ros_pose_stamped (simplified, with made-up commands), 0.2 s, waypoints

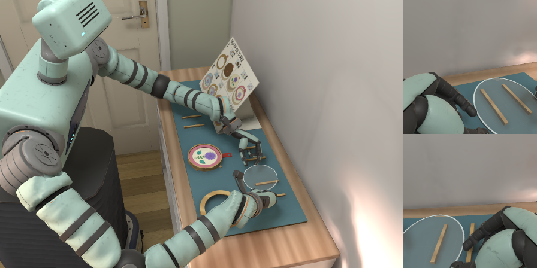R 665 -73 50, -10 77 -62, 99 1 -14, 10, tips 13 24 105, 13 55 106, 5 37 63. L 648 44 48, 5 -77 -63, -98 -15 10, 10, tips 12 -24 104, 13 -55 104, 5 -37 62. Base. Camera 508 -733 884, -2 73 -68, 100 4 1
right_pose: {position: {x: 0.6653, y: -0.0726, z: 0.0502}, orientation: {x: -0.656, y: -0.618, z: -0.256, w: 0.349}}
right_gripper: {position: 0.0096}
right_thumb: {thumb_x: 0.0128, thumb_y: 0.0238, thumb_z: 0.1045}
right_index: {index_x: 0.0129, index_y: 0.0554, index_z: 0.1056}
right_middle: {middle_x: 0.0051, middle_y: 0.0366, middle_z: 0.0629}
left_pose: {position: {x: 0.6478, y: 0.0440, z: 0.0483}, orientation: {x: 0.700, y: -0.572, z: 0.292, w: 0.312}}
left_gripper: {position: 0.0095}
left_thumb: {thumb_x: 0.0125, thumb_y: -0.0235, thumb_z: 0.1044}
left_index: {index_x: 0.0126, index_y: -0.0547, index_z: 0.1045}
left_middle: {middle_x: 0.0051, middle_y: -0.0366, middle_z: 0.0624}
base: {forward: 0.0000, left: 0.0000, turn_left: 0.000}

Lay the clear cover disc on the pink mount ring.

right_pose: {position: {x: 0.6278, y: -0.0490, z: 0.0518}, orientation: {x: -0.644, y: -0.629, z: -0.256, w: 0.353}}
right_gripper: {position: 0.0086}
right_thumb: {thumb_x: 0.0130, thumb_y: 0.0239, thumb_z: 0.1045}
right_index: {index_x: 0.0128, index_y: 0.0536, index_z: 0.1046}
right_middle: {middle_x: 0.0051, middle_y: 0.0364, middle_z: 0.0633}
left_pose: {position: {x: 0.6112, y: 0.0650, z: 0.0509}, orientation: {x: 0.698, y: -0.572, z: 0.293, w: 0.316}}
left_gripper: {position: 0.0096}
left_thumb: {thumb_x: 0.0124, thumb_y: -0.0234, thumb_z: 0.1050}
left_index: {index_x: 0.0124, index_y: -0.0551, index_z: 0.1046}
left_middle: {middle_x: 0.0051, middle_y: -0.0365, middle_z: 0.0621}
